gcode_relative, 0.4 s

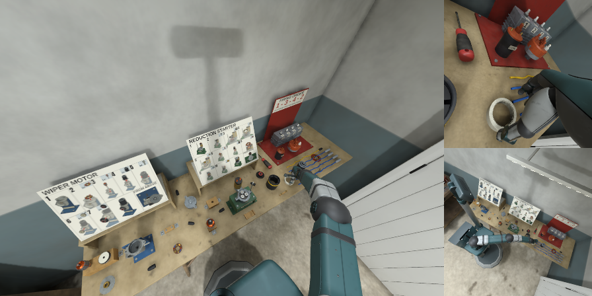R 632 458 56, 0 0 -100, 80 61 0, 53, tips 15 0 124, 15 93 125, 6 43 74. Base. Head 62 50. Camera -24 241 961, 30 57 -77, 88 -47 0

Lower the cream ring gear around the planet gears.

G91 G1 X-0.9 Y0.0 Z-28.8 A0.0 B0.0 C0.0 S52.7
